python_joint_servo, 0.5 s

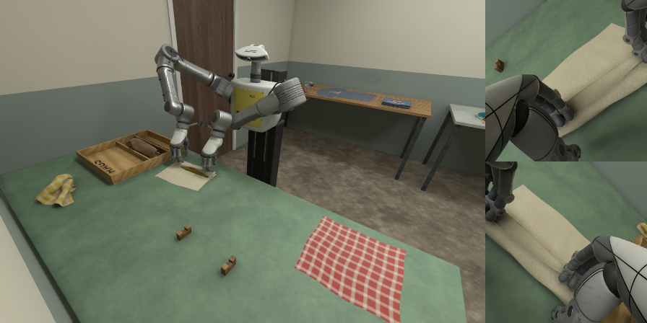R joints 117 45 -123 105 -97 35 -108, 577 -75 856, -15 -5 -99, 95 27 -16, 36, tips 14 25 134, 25 77 135, 6 77 136, -12 77 132. L joints 102 53 -109 133 57 -68 119, 546 94 855, -16 -3 -99, -98 -13 16, 35, tips 14 -25 134, 25 -77 135, 6 -77 135, -12 -77 132. Torso joints 603. Base. Camera 1196 766 1410, -70 -52 -50, -61 79 3
right.servo_j([2.041, 0.779, -2.153, 1.827, -1.687, 0.616, -1.891])
right.gripper.move(0.036)
right.move_thumb(0.014, 0.025, 0.134)
right.move_index(0.025, 0.077, 0.135)
right.move_middle(0.006, 0.077, 0.136)
right.move_ring(-0.012, 0.077, 0.132)
left.servo_j([1.774, 0.920, -1.903, 2.325, 0.998, -1.186, 2.071])
left.gripper.move(0.035)
left.move_thumb(0.014, -0.025, 0.134)
left.move_index(0.025, -0.077, 0.135)
left.move_middle(0.006, -0.077, 0.135)
left.move_ring(-0.012, -0.077, 0.132)
torso.move(0.603)
base.move(0.000, 0.000, 0.000)

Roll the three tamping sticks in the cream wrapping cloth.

right.servo_j([2.022, 0.764, -2.152, 1.761, -1.635, 0.606, -1.964])
right.gripper.move(0.035)
right.move_thumb(0.015, 0.025, 0.134)
left.servo_j([1.768, 0.922, -1.901, 2.271, 1.012, -1.159, 2.021])
left.move_thumb(0.015, -0.025, 0.134)
left.move_middle(0.006, -0.076, 0.135)
torso.move(0.604)
